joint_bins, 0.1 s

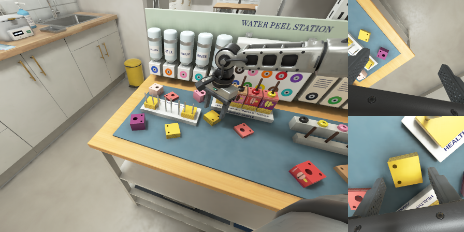R joints 96 60 -108 97 -88 77 -70, 453 -318 64, 0 0 -100, 96 29 0, 68. L joints 151 20 -107 85 145 -103 62, 335 68 440, 0 0 -100, 0 100 0, 110. Torso joints 420. Base. Head -20 45. Camera 117 -28 446, 67 -24 -71, -34 -94 0

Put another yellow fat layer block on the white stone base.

128 128 128 128 128 128 128 157 128 128 128 128 128 128 128 255 128 128 128 128 128 128
